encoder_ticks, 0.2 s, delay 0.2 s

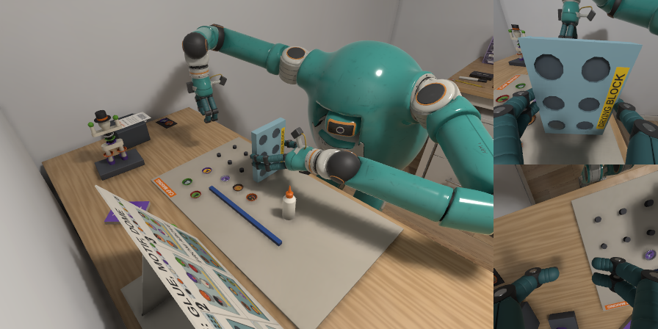R joints 103 97 -58 118 109 -97 -27, 424 -322 117, -1 0 -100, 24 97 0, 42, tips 0 -31 129, 12 29 131, -12 29 131. L joints 77 67 -53 129 -70 23 -124, 397 -41 101, 0 -96 -27, -100 0 0, 106, tips 0 63 147, 12 -60 147, -12 -60 147. Torso joints 382. Base. Camera 880 442 557, -51 -63 -59, -75 66 -5
3217,3152,1392,3392,3283,942,1739,42,0,-31,129,12,29,131,-12,29,131,2925,2805,1440,3512,1254,2313,637,106,0,63,147,12,-60,147,-12,-60,147,382,0,0,2048

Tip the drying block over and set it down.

3217,3153,1392,3393,3283,941,1740,42,0,-30,130,12,29,131,-12,29,131,2870,2790,1475,3506,1310,2301,551,91,0,34,148,12,-37,148,-12,-37,148,381,0,0,2048
